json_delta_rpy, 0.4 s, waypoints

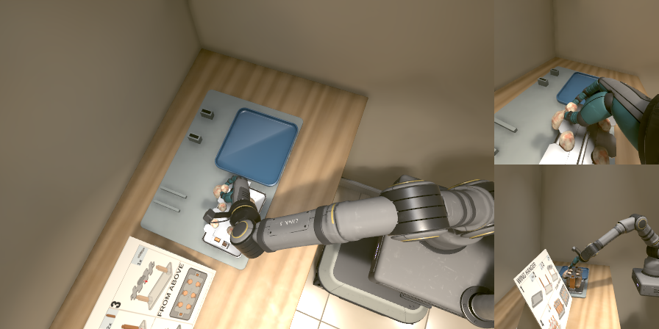R 590 116 116, 62 -2 -79, -4 -100 0, 7, tips 13 26 105, 13 54 105, 6 37 56. Base. Camera 381 303 964, 20 -30 -93, -93 -37 -8

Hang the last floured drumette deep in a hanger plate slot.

{"arm": {"position": {"x": -15.2, "y": 0.4, "z": -4.0}, "rotation": {"roll": 0.0, "pitch": 0.1, "yaw": 0.4}, "grip": 0.07, "index": {"index_x": -0.1, "index_y": 0.0, "index_z": 0.0}, "middle": {"middle_x": -0.1, "middle_y": 0.0, "middle_z": 0.7}}, "base": {"forward": 0.2, "left": 0.0, "turn_left": 0.0}}
